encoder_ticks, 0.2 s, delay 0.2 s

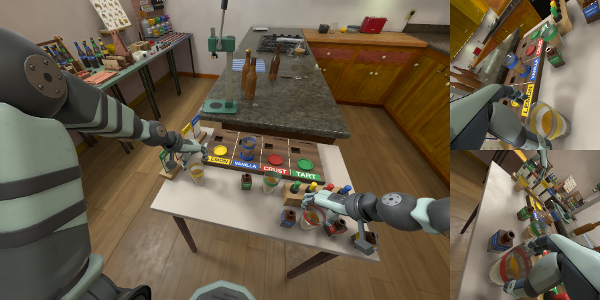R joints 148 66 34 135 38 -5 -74, 396 -199 94, 0 0 -100, 64 76 0, 53, tips 12 7 105, 20 72 106, 5 73 105, -9 36 47. L joints 151 8 -15 116 -31 -10 -45, 489 210 117, 0 0 -100, -76 65 0, 73, tips 13 3 104, 20 -82 105, 6 -82 105, -8 -34 55. Torso joints 683. Base. Camera 133 17 578, 68 16 -71, 22 -98 0
3730,2798,2431,3581,2482,1991,1207,53,12,7,105,20,72,106,5,73,105,-9,36,47,3761,2143,1875,3367,1690,1936,1532,73,13,3,104,20,-82,105,6,-82,105,-8,-34,55,683,0,0,2048

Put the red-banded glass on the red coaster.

3830,2740,2511,3518,2545,1834,1296,38,13,25,103,19,62,105,5,63,104,-9,35,48,3761,2143,1875,3366,1690,1935,1533,73,13,3,105,20,-81,105,6,-82,105,-8,-34,55,683,0,0,2048
